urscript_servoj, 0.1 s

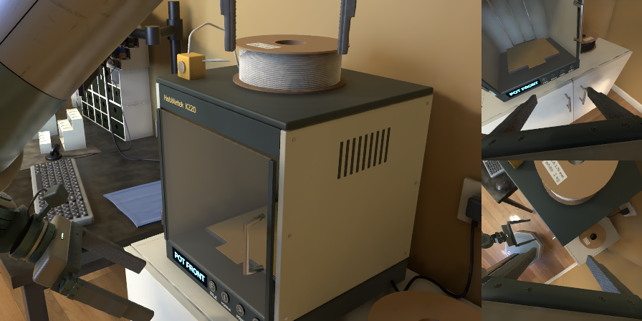R joints 11 132 0 96 133 -97 5, 381 -557 505, 0 0 -100, 0 -100 0, 128. L joints 77 -8 -105 114 -157 61 -106, 389 -336 108, 30 -73 -61, -92 -38 0, 128. Torso joints 658. Camera -251 -584 598, 92 12 -37, 13 -99 0
servoj([0.2005, 2.3010, 0.0079, 1.6812, 2.3147, -1.6994, 0.0875]) # right
rq_move(0) # right
servoj([1.3503, -0.1471, -1.8260, 1.9980, -2.7357, 1.0648, -1.8477]) # left
rq_move(0) # left
set_torso([0.658])

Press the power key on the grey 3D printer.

halt
